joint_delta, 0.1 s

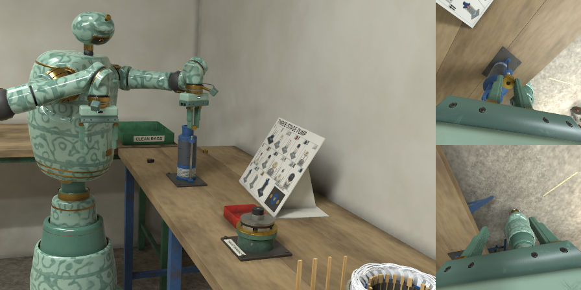R joints 138 101 -114 131 146 -137 144, 293 -431 1067, 0 -1 -100, -86 -50 0, 86. L joints 95 2 -73 73 -146 133 168, 498 -31 1084, 1 0 -100, -54 -84 0, 24. Torso joints 340. Base. Camera 926 -1899 1412, -17 96 -20, 98 18 5

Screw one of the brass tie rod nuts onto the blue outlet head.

L481506499516493490512476 B500500500
